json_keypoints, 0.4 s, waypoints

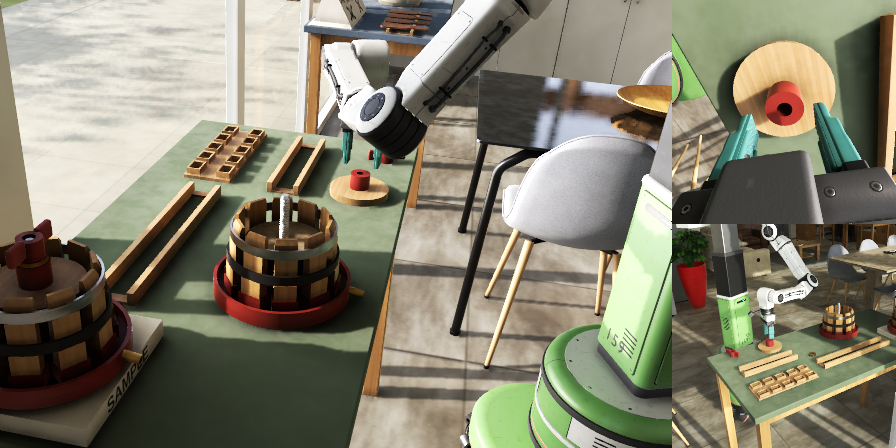R 519 -319 84, 0 0 -100, 89 -46 0, 58. Base. Camera 896 1100 692, -20 -86 -47, -98 19 7
{"arm": {"points": [519.3, -318.6, 203.7, 484.0, -300.8, 83.8, 553.8, -336.5, 83.6]}, "base": [0.0, 0.0, 0.000]}

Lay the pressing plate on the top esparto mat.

{"arm": {"points": [519.7, -318.3, 157.6, 484.4, -300.4, 37.8, 554.2, -336.1, 37.5]}, "base": [0.0, 0.1, 0.000]}
